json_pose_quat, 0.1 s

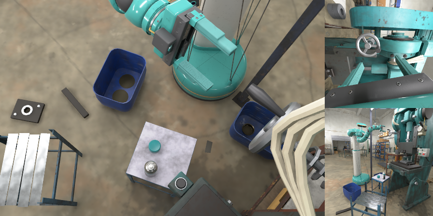R 809 -315 1475, 71 71 0, -19 19 96, 89. Camera 1046 -424 1891, -36 4 -93, 0 100 4
{"arm": {"position": [0.809, -0.315, 1.475], "rotation": [0.356, 0.182, 0.683, 0.611], "gripper": 0.089}}

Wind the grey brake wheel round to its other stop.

{"arm": {"position": [0.828, -0.283, 1.472], "rotation": [0.357, 0.181, 0.682, 0.613], "gripper": 0.059}}
